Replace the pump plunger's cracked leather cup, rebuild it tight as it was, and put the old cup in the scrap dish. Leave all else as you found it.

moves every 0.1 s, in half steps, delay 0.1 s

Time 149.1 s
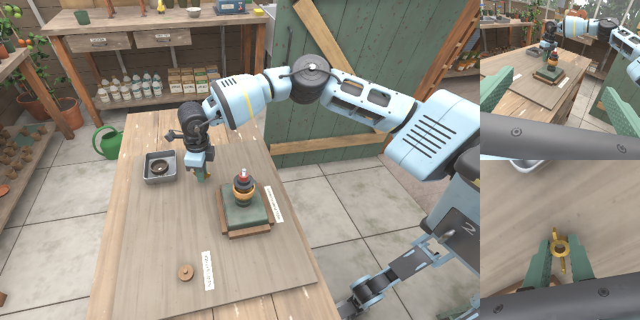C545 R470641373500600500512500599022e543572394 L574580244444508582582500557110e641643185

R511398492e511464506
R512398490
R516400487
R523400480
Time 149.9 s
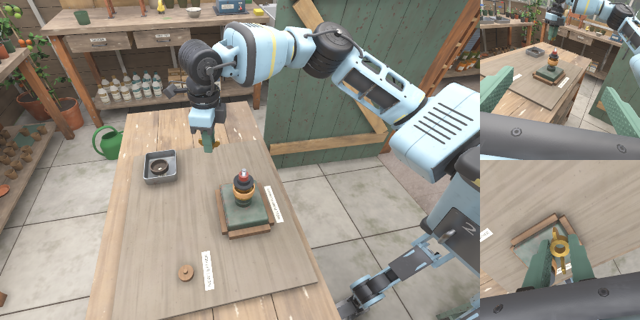C545 R483603362499600500512500599022e552556398 L574580244444508582582500557110e641643185

R578484436500498498500e520490521
R578496436
R562502451500500498500
R541500466
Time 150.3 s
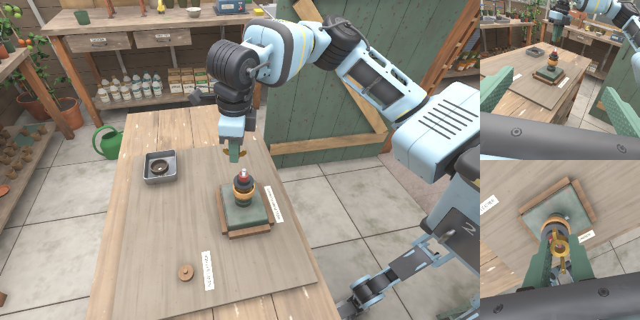C545 R498601349500600500512500599022e556554402 L574580244444508582582500557110e641643185

R519502482
hold
hold
hold
hold
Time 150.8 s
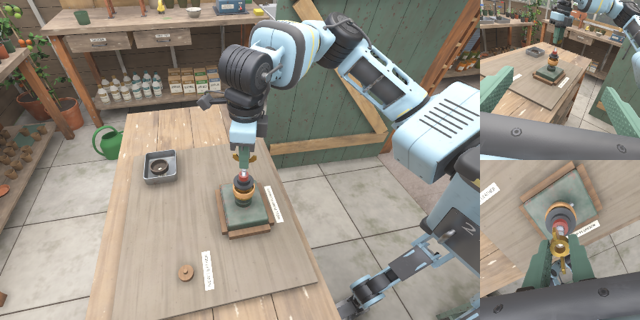C545 R501601347500600500512500599022e556553402 L574580244444508582582500557110e641643185

R498506500
R498514500
R498520502
R498520502
R500516500
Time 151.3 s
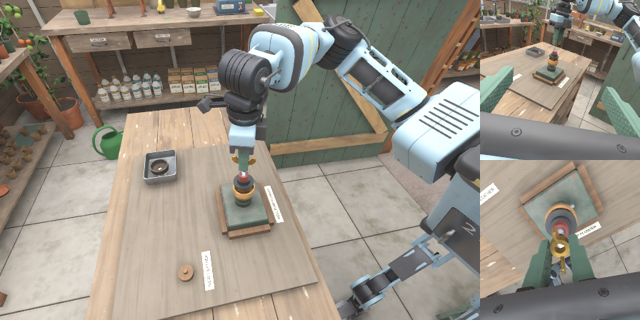C545 R500604347500600500512500599022e556555402 L574580244444508582582500557110e641643185

R500514500
R500514500
R500516500
R500516500
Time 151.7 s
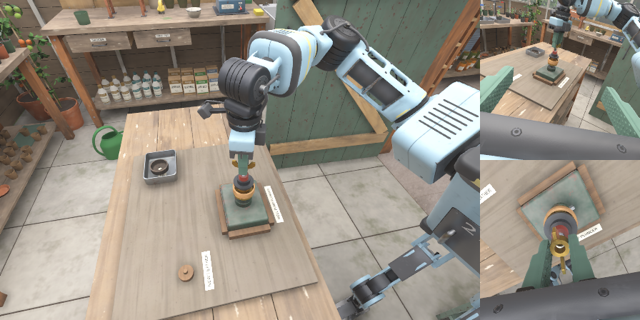C545 R500608347500600500512500599022e555555402 L574580244444508582582500557110e641643185

R498516500
R498510500
hold
hold
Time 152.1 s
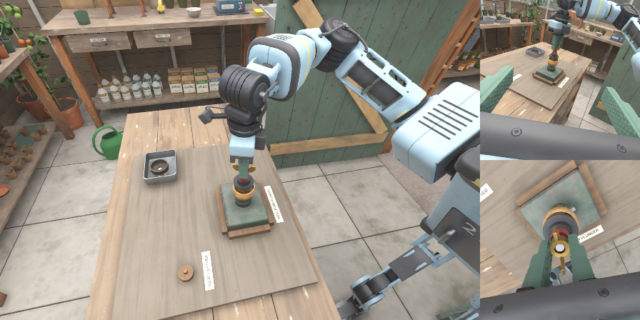C545 R501610347500600500512500599022e555556403 L575580244444508582582500557110e641643185

R498502500502546500500
R498502500502592500500e502494498
R498502500502612500500
R498502500502614498500
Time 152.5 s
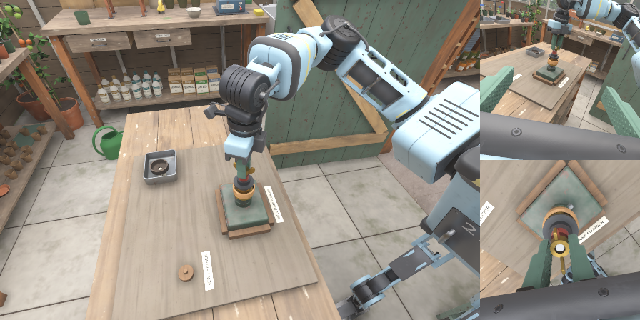C545 R501610347500600500543500590022e555555402 L574580244444508582582500557110e641643185

R498502500502612498500
R498502500502604498536e503486493
R498502500502568498500
hold
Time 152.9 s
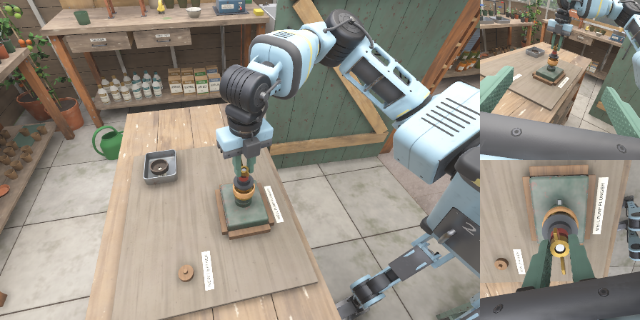C545 R500610347500600500597500525032e556552401 L574580244444508582582500557110e641643185

hold
R502500500500500500500
hold
hold
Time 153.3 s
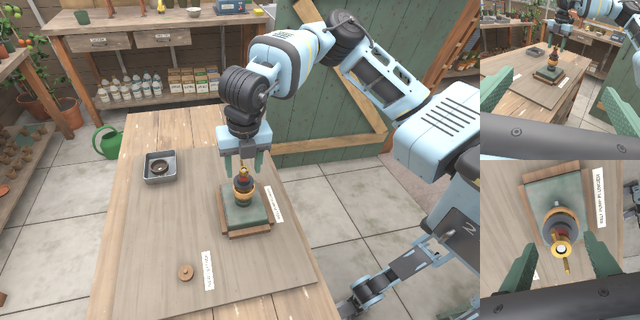C545 R500610347500600500598500520058e556552401 L574580244444508582582500557110e641643185

hold
R499486496500490500500
R496474487500480500500
R487480460500476500500
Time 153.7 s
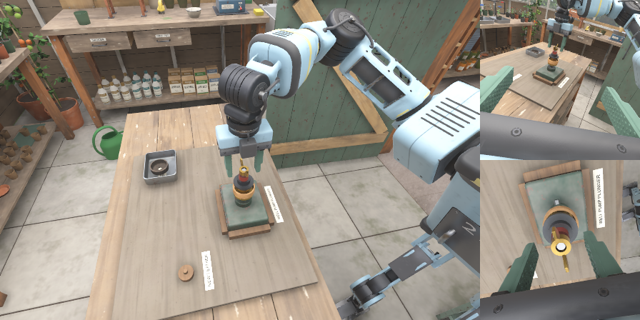C545 R500608346500600500596500527058e556551400 L574580244444508582582500557110e641643185

R476494441500476500500
R455500451500476500500
R439500478500476500500
R442500514498476502500
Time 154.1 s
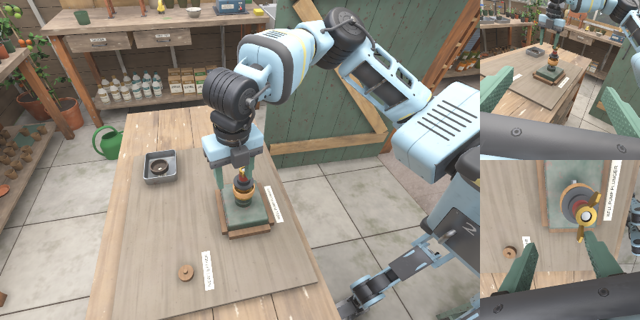C545 R492607337501600501590499544058e550549387 L574580244444508582582500557110e641643185

R459502544498476502500
R494502560498478502500
R528502558500476502500e526518565
R558500530500476502500
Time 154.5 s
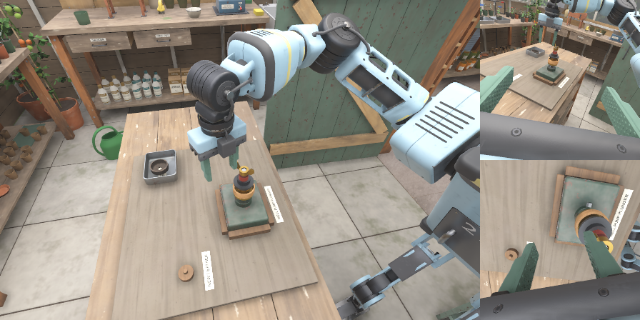C545 R489607347500600500580500559057e551552394 L574580244444508582582500557110e641643185

R571500500500476500500
R563500463502476500500
R540500438502476498500
R502500429500476498500
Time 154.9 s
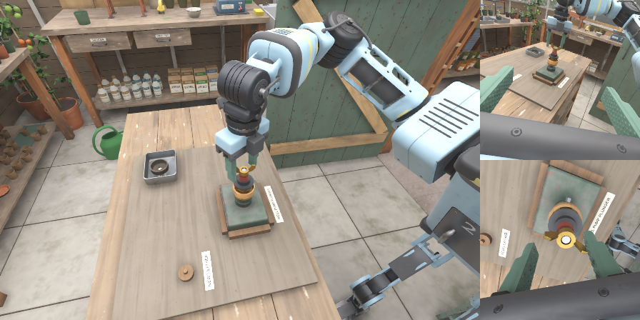C545 R501607342500600501569500573058e555551398 L574580244444508582582500557110e641643185

R469500438498476500500
R446502471498478500500
R438502505500478500500
R456502540500476500500e490520504
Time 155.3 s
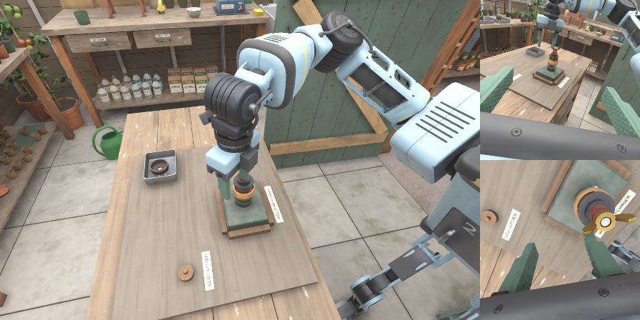C545 R492607334500600500555499584058e549551387 L574580244444508582582500557110e641643185

R484500562498476502500e507522539
R523500561498476502500e523518561
R554500543500476500500
R571500510502476500500
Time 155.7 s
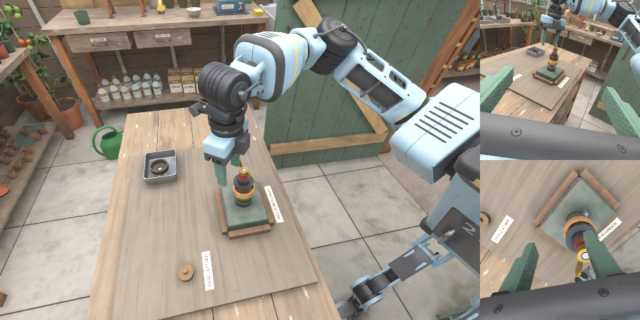C545 R495607346500600500539500592057e553555398 L574580244444508582582500557110e641643185

R571500477502476500500
R546500447500476500500
R515500432500476500500
R477500439500476500500
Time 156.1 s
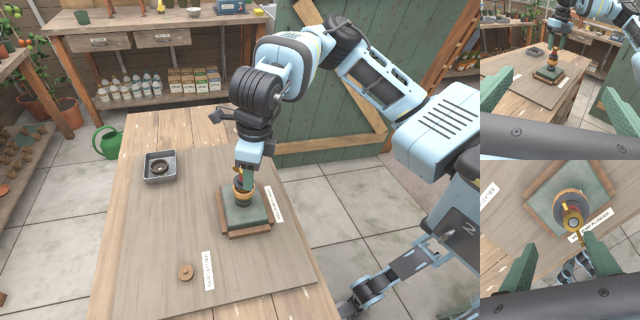C545 R505608337500600501521499598058e554552397 L574580244444508582582500557110e641643185

R450500460498478500500
R441502498498478500500e477512472
R449502533500476500500e487520498
R478502561500476500500
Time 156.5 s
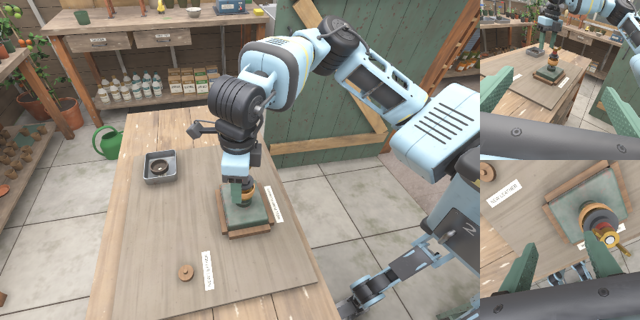C545 R496608334500600500506500600058e549552390 L574580244444508582582500557110e641643185

R512500569500476500500
R548500553500476502500
R570500526500476502500
R571500488500476500500
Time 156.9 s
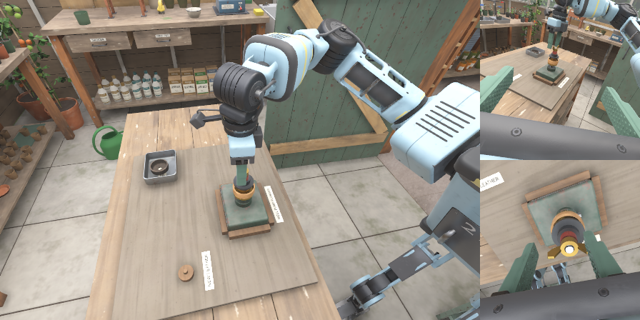C545 R502608346499600500486500599058e555557403 L574580244444508582582500557110e641643185

R558500457500476500500
R524500439500476498500e482488469
R489500437500478498500
R456502459500478498500
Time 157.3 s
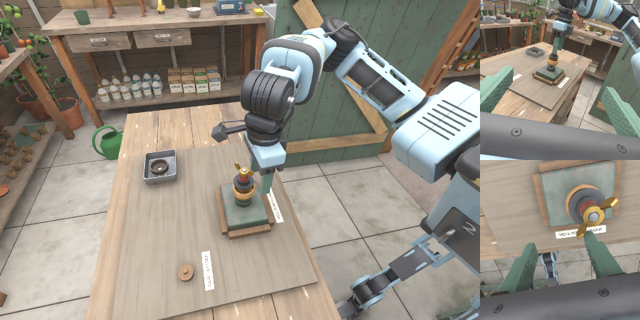C545 R508608335500600500469500595058e553554398 L574580244444508582582500557110e641643185

R439502490500476500500
R446502528498476500500
R467502556498476502500
R502500571498476502500
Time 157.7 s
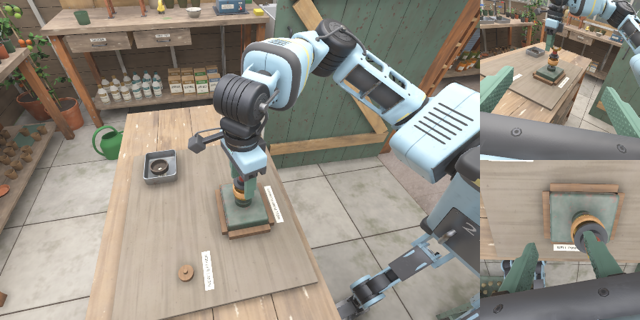C545 R498608338500600500452500588057e551556396 L574580244444508582582500557110e641643185

R536500565500476502500
R561502534500476500500e530526556
R562498505500476500500e520518535
R506486499502476500500
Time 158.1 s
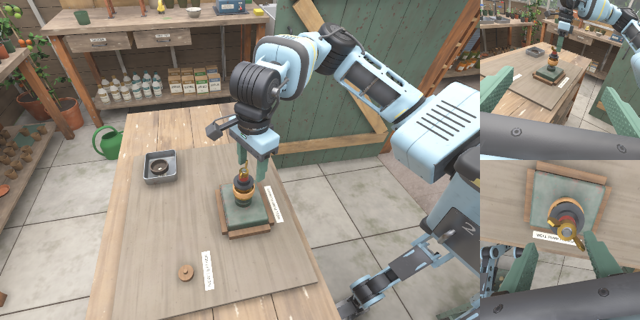C545 R508608347500600500437500578058e557561407 L574581244444508582582500557110e641643185

R448474503500478500500
R448482503500488500500
R480494501500496500500
hold
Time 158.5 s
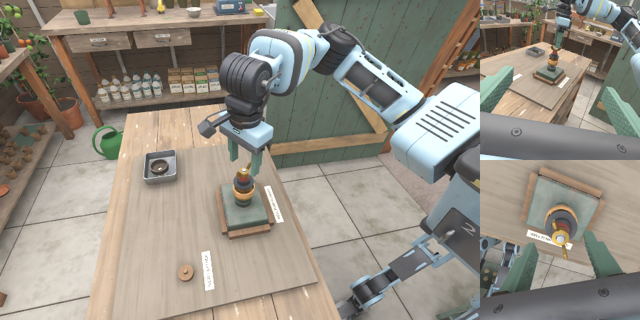C545 R500605347500600500429500571058e554558403 L574581244444508582582500557110e641643185

hold
R500520500500492500492
R500538500500486500486
R500534502500490500500
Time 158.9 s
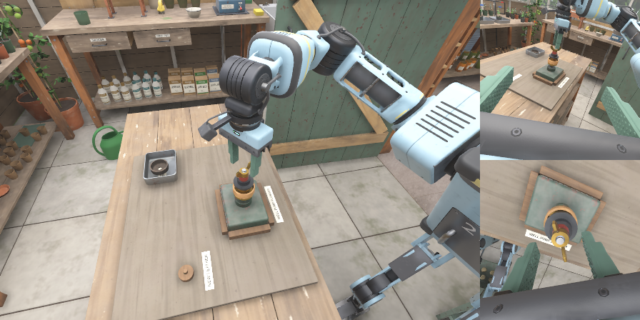C545 R501609347500600500426500567044e554560404 L574580244444508582582500557110e641643185

R500518500
R502508500500498500500
hold
hold
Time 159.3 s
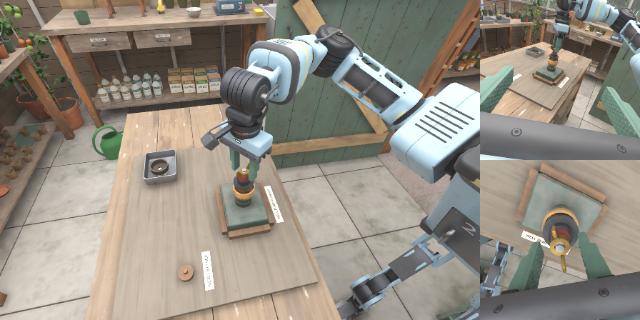C545 R501611347500600500424500565044e554560404 L574580244444508582582500557110e641643185

R500500500500500500460
R500500500500500500460
R500500500500500500460
R500500500500500500472
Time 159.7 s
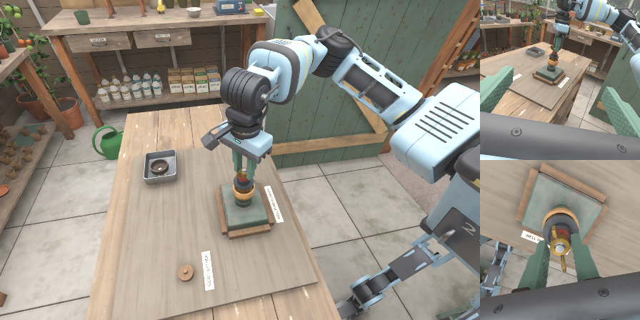C545 R501611347500600500424500565023e554560404 L574580244444508582582500557110e641643185

hold
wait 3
R500500500500548500500e498500498
R500500500502594498500
R500500500502610498500
